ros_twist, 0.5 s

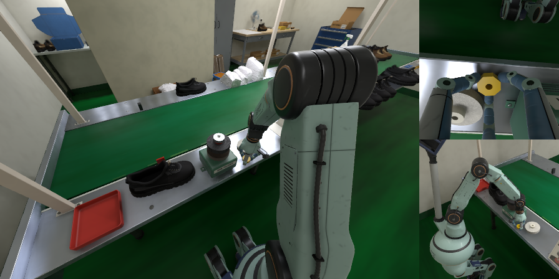R 349 -229 18, 1 0 -100, 44 90 1, 36, tips 0 -26 146, 23 13 146, -22 13 146. Base. Camera 51 169 618, 62 -35 -70, -50 -87 0

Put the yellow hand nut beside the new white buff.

twist: {linear: {x: 0.001, y: 0.000, z: 0.000}, angular: {x: 0.00, y: 0.01, z: -0.14}}
gripper: {position: 0.034}
thumb: {thumb_x: 0.000, thumb_y: -0.030, thumb_z: 0.011}
index: {index_x: 0.035, index_y: 0.021, index_z: 0.016}
middle: {middle_x: -0.039, middle_y: 0.021, middle_z: 0.019}
cmd_vel: {linear: {x: 0.000, y: 0.000}, angular: {z: 0.000}}
